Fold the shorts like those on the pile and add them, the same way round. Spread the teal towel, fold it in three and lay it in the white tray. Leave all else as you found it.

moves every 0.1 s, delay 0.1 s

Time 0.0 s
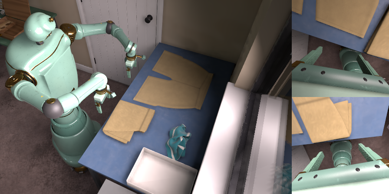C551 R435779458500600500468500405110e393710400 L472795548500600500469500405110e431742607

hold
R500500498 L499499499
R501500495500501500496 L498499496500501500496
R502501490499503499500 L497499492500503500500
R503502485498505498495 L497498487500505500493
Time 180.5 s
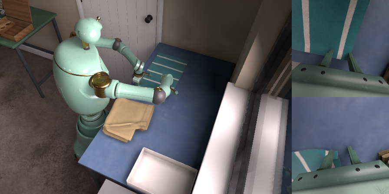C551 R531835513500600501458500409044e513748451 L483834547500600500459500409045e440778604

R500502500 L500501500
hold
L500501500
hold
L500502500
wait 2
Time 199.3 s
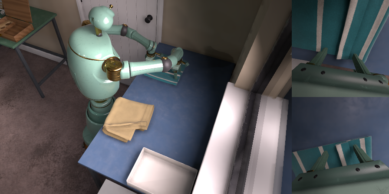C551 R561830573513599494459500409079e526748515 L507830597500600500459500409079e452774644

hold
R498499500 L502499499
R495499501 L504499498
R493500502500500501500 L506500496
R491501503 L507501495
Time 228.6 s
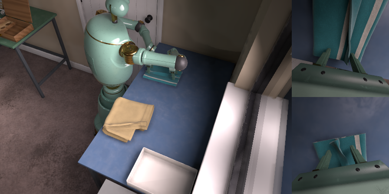C551 R555829569516599494465500406060e549739510 L506830587500600500465500406060e483773656

R497502500499500499500 L500501499500500500497
R497502499 L499502499
R497502499500500500496 L499502499501500500495
R497502497 L499502498
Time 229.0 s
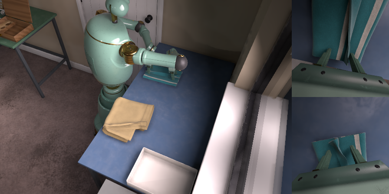C551 R554830569516598493465499406060e549740510 L506830587500600500465500406052e483773656

R497501495500500500496 L499501497500500499495
R497500494 L498501496
R498500494500500499494 L498500496500500500494
R498500494 L498500496
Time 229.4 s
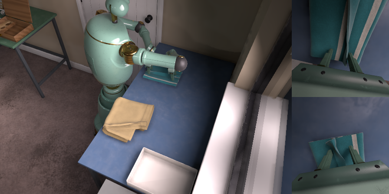C551 R553831567516598493465500406046e548740509 L505831586501600500465500406041e483773654

R497500495500500500493 L498500497500500500494
R497499495 L498500497
R498499495500500500493 L498500497500500500493
R499499496 L499500497
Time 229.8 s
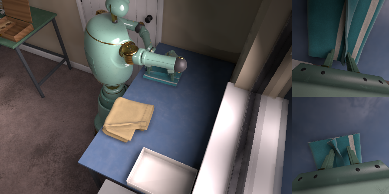C551 R552831565517598494465500406032e548740506 L505831584500600500465500406028e483773653

R499500497500500500492 L499499498500500500494
R498500498 L499499498
R498499499500500500494 L499500498500500500494
R499499500 L499500498
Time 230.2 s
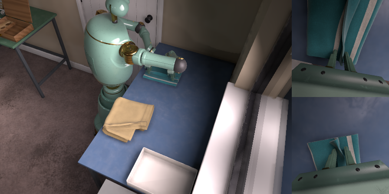C551 R551831563517598494465500406019e547740505 L504831583500600500465500406016e484773652

R501499501500500500492 L499499499500500500495
R501500502
R500500503500500500497 L500500501500500500496
R500500503
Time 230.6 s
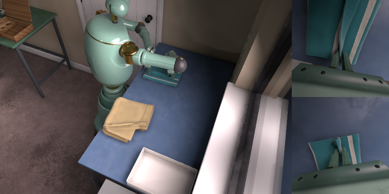C551 R552831564517598494465500406007e547740505 L504831583500600500465500406005e484773652

R501499503500500500495 L500500501500500500495
R501499503 L500499502
R501499503
hold
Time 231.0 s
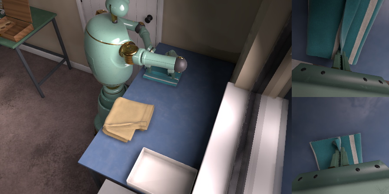C551 R552831565517598494465500406004e548740507 L504831584500600500465500406003e484773652

L500500500
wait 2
R500500500500500500509 L500498500
L500497500
L499495500
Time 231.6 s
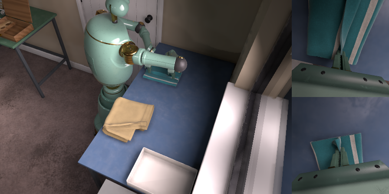C551 R552831566517598494465500406006e548740507 L505831584500600500465500406003e484773652

L499493500
L499493499
L499494498
L499496498
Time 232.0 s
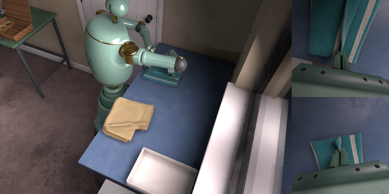C551 R552831566517598494465500406006e548740507 L504828584500600500465500406003e484771653

L499498498
L498500496
L497501494
L497502494
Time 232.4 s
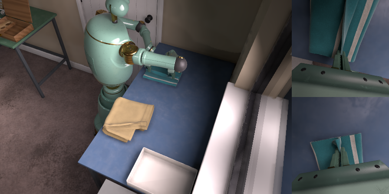C551 R552831566517598494465500406006e548740507 L504828582500600500465500406003e485771652

L497502495
L498503495
L498503495
L498504496
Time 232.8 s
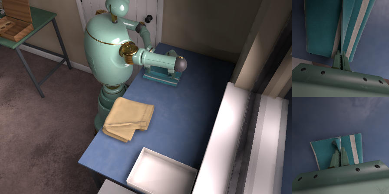C551 R552831566517598494465500406006e548740507 L503829580500600500465500406003e485771649

L498504497
L499503498
L499502499
hold
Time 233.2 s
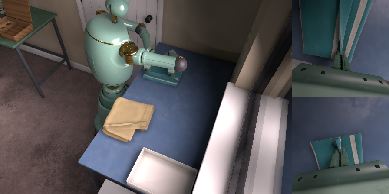C551 R552831566517598494465500406006e548740507 L503830579500600500465500406003e485772648

hold
hold
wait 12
R499499500500500500514 L500499500500501499515
R499498500500500500509 L500499500500501499511
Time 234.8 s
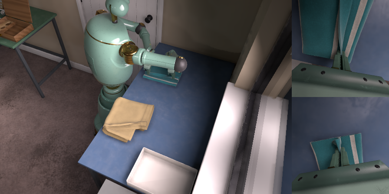C551 R552831566516598494465500406006e548740507 L503831579500600500465500406003e485773648

hold
R500498500500500500506 L499499500499500500506
L499498499
R500498500500501500519 L499498499500500500525
